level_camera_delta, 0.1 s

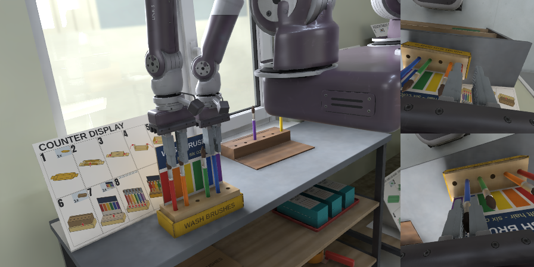R 2 310 875, -1 100 0, -84 -1 -54, 13. L -84 275 731, 0 100 0, -84 0 -54, 21. Base. Camera 502, -3 29 96, 99 11 0

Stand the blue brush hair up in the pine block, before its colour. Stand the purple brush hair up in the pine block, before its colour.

R500507500500500500496 L500500500
